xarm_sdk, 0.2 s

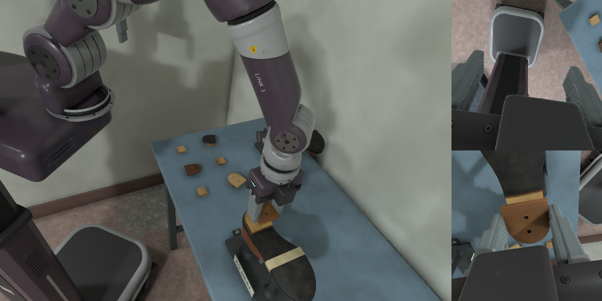R 69 -607 224, 1 0 -100, -72 69 0, 49. L 348 -34 372, 0 0 -100, 0 -100 0, 94. Base. Camera -311 -615 730, 70 20 -69, 36 -93 9
right.set_servo_cartesian([69.4, -607.2, 224.3, -179.9, 0.3, -133.9])
right.set_gripper_position(443)
left.set_servo_cartesian([348.3, -34.0, 372.4, -179.9, 0.1, 0.0])
left.set_gripper_position(850)
base.move(0.0, 0.0, 0.0)

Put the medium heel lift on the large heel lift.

right.set_servo_cartesian([78.1, -600.9, 216.3, -179.9, 0.3, -134.4])
right.set_gripper_position(340)
left.set_servo_cartesian([347.9, -34.3, 372.5, -179.9, 0.0, 0.0])
